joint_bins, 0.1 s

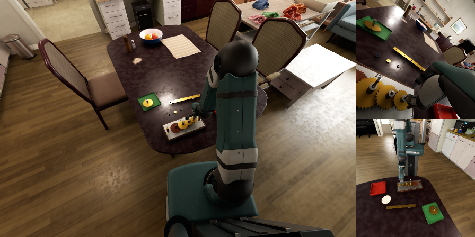R joints -1 38 132 -29 0, 516 22 108, 3 0 -100, 100 2 3, 9, tips 16 29 124, 16 63 124, 6 43 73. Torso joints 675. Base. Camera 9 168 863, 54 -4 -84, -8 -100 0

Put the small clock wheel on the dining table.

128 128 128 127 128 41 128 128 128 128 128 128 128 128 128 128 128 128 128
